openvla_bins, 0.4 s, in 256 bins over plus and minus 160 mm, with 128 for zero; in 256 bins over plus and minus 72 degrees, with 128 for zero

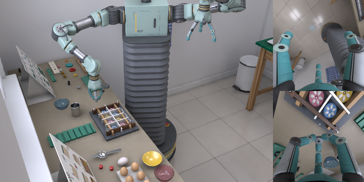R -255 47 1902, 1 83 56, -82 33 -47, 19, tips 0 -16 146, 15 9 146, -17 9 146. L 364 -311 1681, 1 82 57, -93 22 -30, 142, tips 0 82 147, 71 -41 147, -71 -41 147. Base. Camera 1200, -1 -83 -56

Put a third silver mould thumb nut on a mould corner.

122 141 105 128 66 85 9 128 128 128 128 128 128 128 128 128 128 128 128 128 128 128 255 128 128 128 128 128 128 128 128 128 128 128 128
